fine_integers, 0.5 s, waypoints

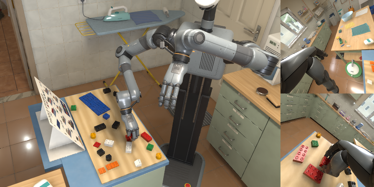R 428 -240 73, -1 0 -100, 70 71 0, 25, tips 17 25 123, 25 66 125, 6 67 124, -13 42 57. L 592 -44 539, 0 0 -100, -100 0 0, 96, tips 17 13 122, 29 -106 123, 6 -107 125, -18 -107 121. Camera 1415 115 1191, -75 -25 -62, -35 93 5
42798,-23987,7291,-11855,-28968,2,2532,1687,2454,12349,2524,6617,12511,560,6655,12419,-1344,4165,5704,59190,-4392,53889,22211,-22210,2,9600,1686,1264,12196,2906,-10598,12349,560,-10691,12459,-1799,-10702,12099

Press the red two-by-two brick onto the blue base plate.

33217,-40321,7106,-18720,-25028,-6,1102,2082,5693,11152,2326,4724,11893,560,5066,11764,-1322,4104,5734,59225,-4364,53871,22230,-22200,1,9600,1684,1264,12196,2906,-10598,12349,560,-10691,12459,-1799,-10702,12099
